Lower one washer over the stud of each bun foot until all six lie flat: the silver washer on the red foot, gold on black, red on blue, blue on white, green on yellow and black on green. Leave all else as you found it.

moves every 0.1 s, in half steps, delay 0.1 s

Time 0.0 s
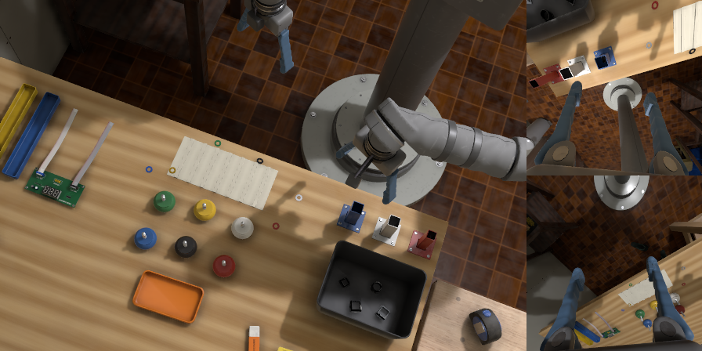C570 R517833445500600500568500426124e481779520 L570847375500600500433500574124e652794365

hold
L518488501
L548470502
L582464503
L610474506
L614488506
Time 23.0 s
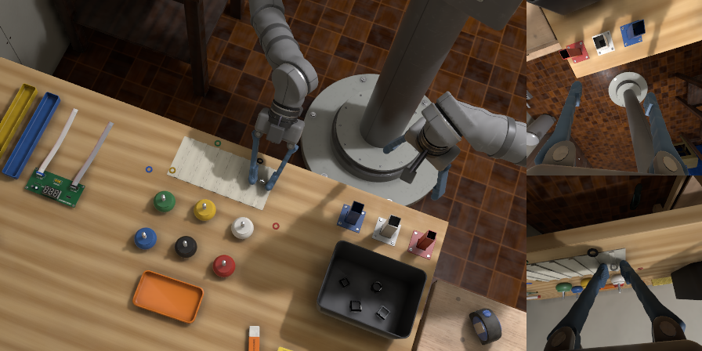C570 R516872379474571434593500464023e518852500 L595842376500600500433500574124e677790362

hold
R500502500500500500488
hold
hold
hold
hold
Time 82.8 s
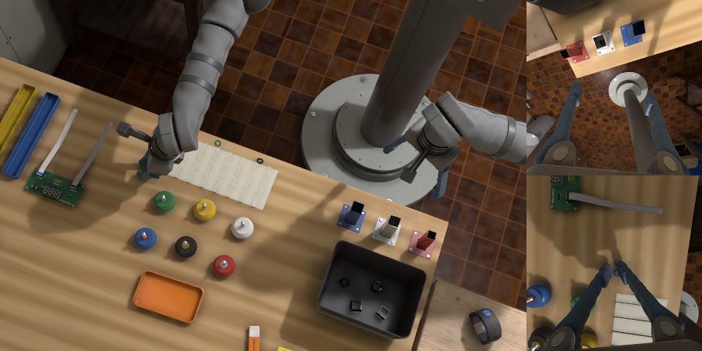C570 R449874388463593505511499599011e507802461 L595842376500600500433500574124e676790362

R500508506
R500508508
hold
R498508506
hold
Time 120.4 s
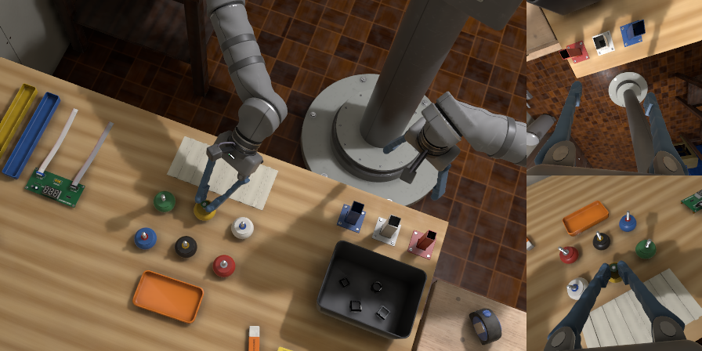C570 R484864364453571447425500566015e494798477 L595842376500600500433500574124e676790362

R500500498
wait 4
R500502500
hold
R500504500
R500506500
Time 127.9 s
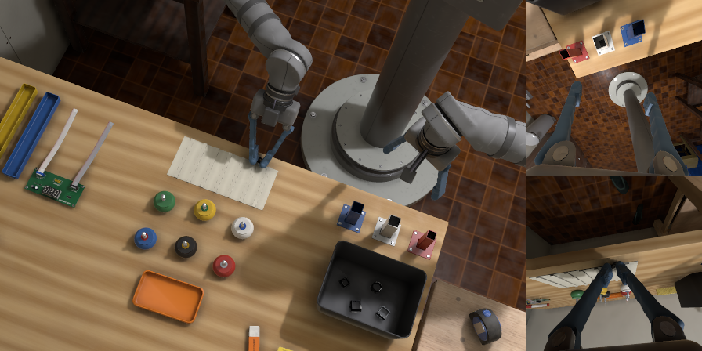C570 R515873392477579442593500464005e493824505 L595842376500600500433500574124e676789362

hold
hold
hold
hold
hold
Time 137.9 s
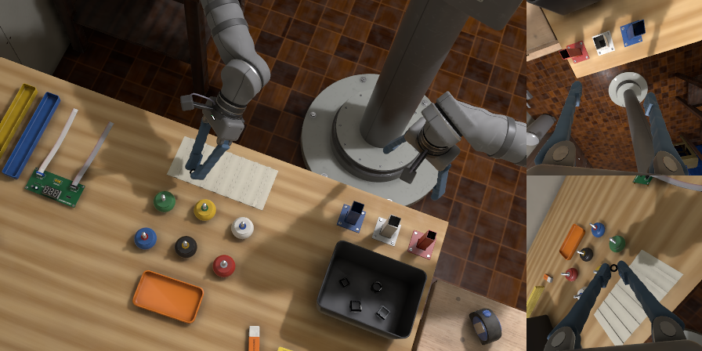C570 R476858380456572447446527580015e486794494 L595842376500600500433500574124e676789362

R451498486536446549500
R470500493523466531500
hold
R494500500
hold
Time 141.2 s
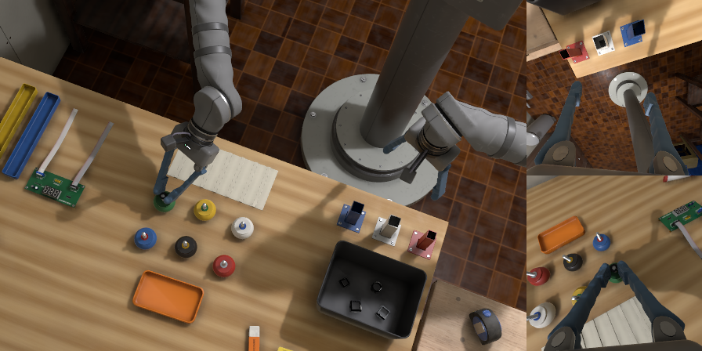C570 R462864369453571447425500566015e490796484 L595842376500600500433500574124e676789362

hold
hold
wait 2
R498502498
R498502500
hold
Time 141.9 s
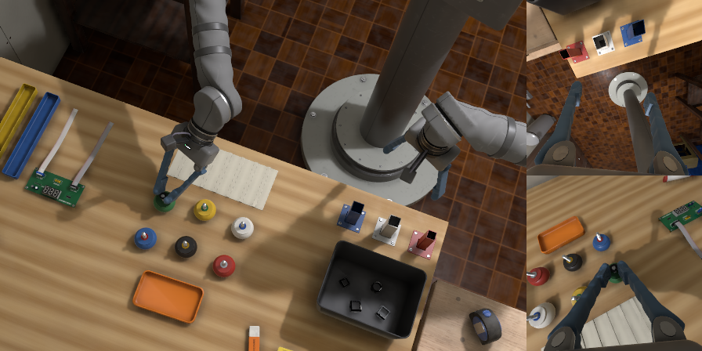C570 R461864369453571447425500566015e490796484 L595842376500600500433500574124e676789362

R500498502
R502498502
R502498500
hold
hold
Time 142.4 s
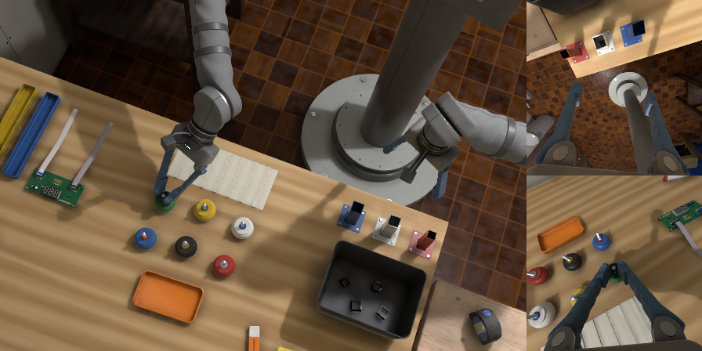C570 R462864369453571447425500566015e490796484 L595842376500600500433500574124e676789362

R500500498
R500502500
hold
R500504500
R500506500
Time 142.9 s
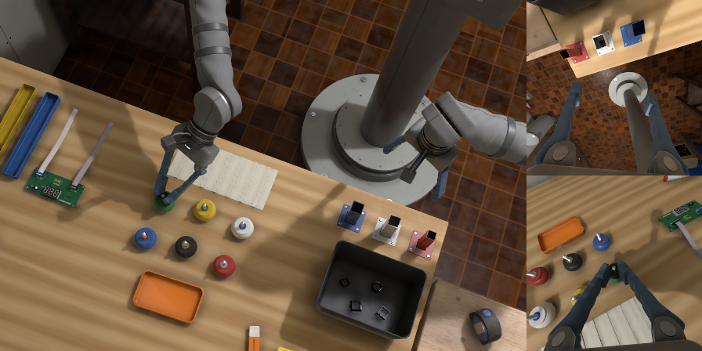C570 R462864369453571447425500566015e490796484 L595842376500600500433500574124e676789362

R500508500
hold
hold
hold
R498500500500500500510
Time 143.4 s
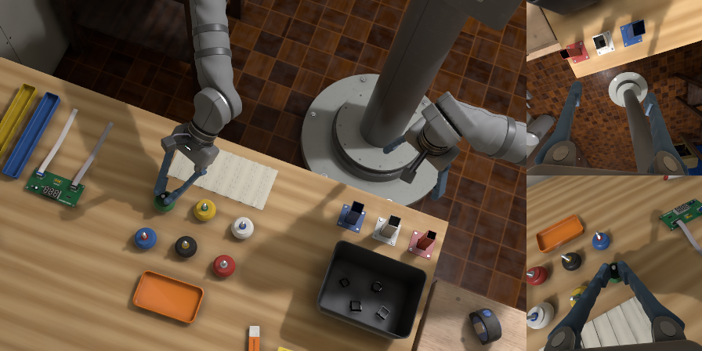C570 R462865369453571447425500566015e490797484 L595842376500600500433500574124e676789362

hold
hold
R500500500
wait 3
R500492500
R500480500
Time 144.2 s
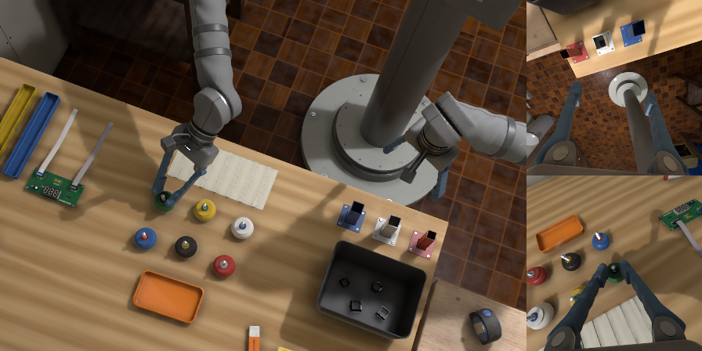C570 R461865369453571447425500566025e490797484 L595842376500600500433500574124e676789362

R500452500e494468504
R500424500
R504402504
R508394512
R527412535
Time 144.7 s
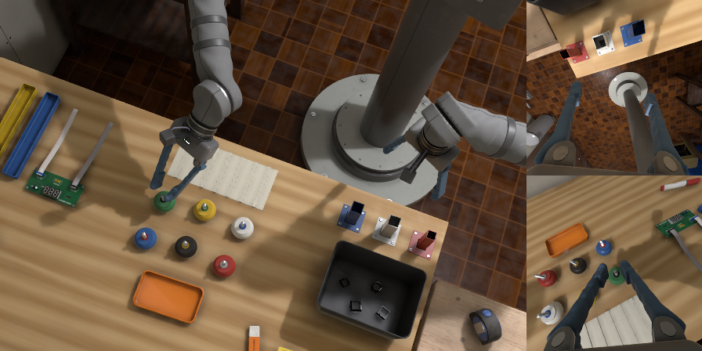C570 R462853369453570447425500566025e488789486 L595842376500600500433500574124e677789362

R544438560
R559468582
R561486588
R557496580
R546500564
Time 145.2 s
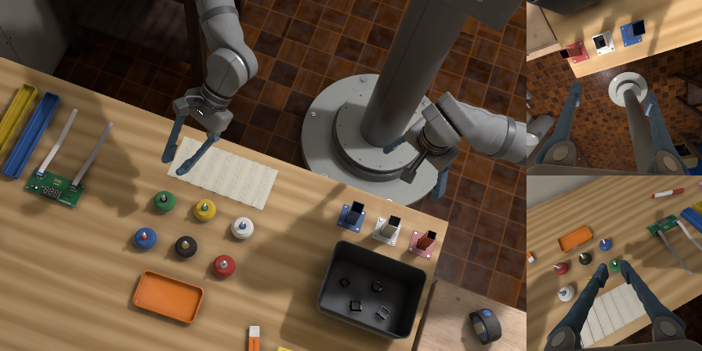C570 R471843382453570447425500566025e484784499 L595842376500600500433500574124e677790362

R530502543
hold
hold
hold
hold
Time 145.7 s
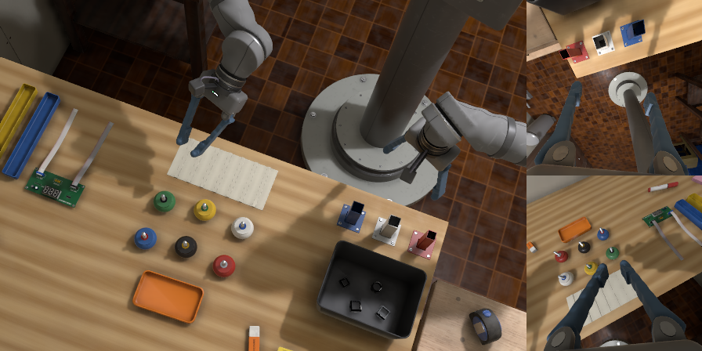C570 R476843389453571447425500566025e483784503 L595842376500600500433500574124e677789362

hold
hold
hold
hold
hold
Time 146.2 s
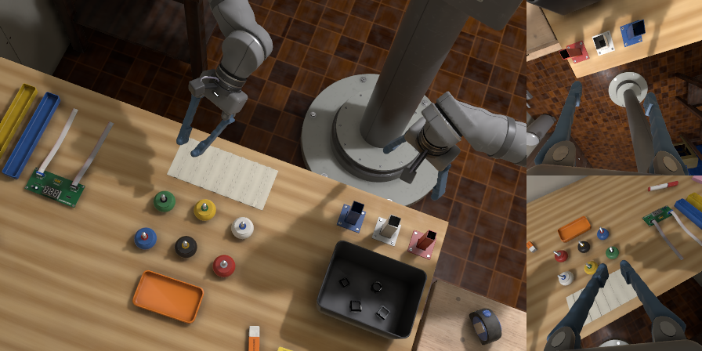C570 R476843389453571447425500566025e483784503 L595842376500600500433500574124e676789362

hold
hold
hold
hold
hold
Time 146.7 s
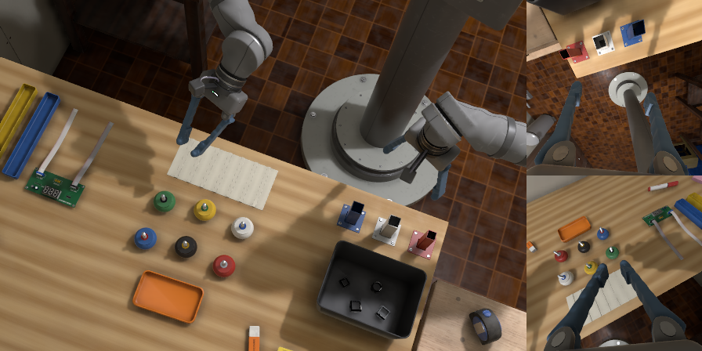C570 R476843389453571447425500566025e483784503 L595842376500600500433500574124e676789362

done
